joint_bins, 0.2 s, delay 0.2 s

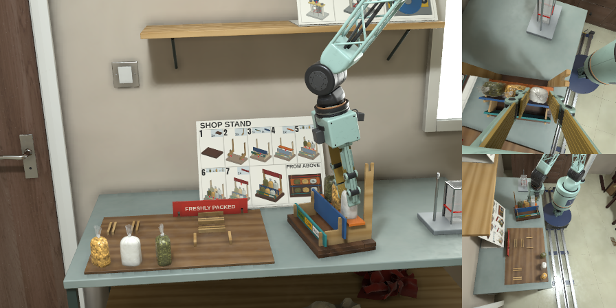R joints 72 21 119 -14 47 131, 147 -565 152, -21 5 -98, 22 98 0, 51. Torso joints 16. Base. Camera 1064 609 743, -41 -86 -31, -90 44 -3

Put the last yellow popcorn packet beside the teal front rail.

125 121 126 135 124 122 75 128 128 128 128
